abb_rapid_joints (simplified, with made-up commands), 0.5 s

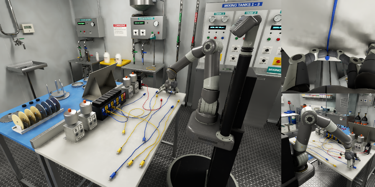R joints 86 14 54 124 -52 46 -22, 418 -334 5, 9 -33 -94, 99 12 5, 0, tips 0 -15 157, 30 122 159, 0 9 160, -30 115 165. Torso joints 599. Base. Camera 48 1048 668, 41 -81 -42, -90 -45 -2
MoveAbsJ [85.7,13.9,54.3,123.9,-52.5,45.9,-21.8], v10, fine, tool0;
g_MoveTo 0.4;
Set_thumb [0.0,-14.9,157.4];
Set_index [30.3,122.0,159.0];
Set_middle [0.0,8.8,159.8];
Set_ring [-30.3,115.5,164.6];
Set_torso [599.4];
Set_base [0.0,0.0,0.0];

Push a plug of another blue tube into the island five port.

MoveAbsJ [86.0,12.3,55.1,123.2,-50.7,48.0,-24.3], v30, fine, tool0;
g_MoveTo 0.0;
Set_thumb [0.0,-12.8,156.6];
Set_index [30.3,110.1,168.5];
Set_middle [0.0,5.5,158.8];
Set_ring [-30.3,108.2,169.4];
Set_base [0.1,0.0,0.0];
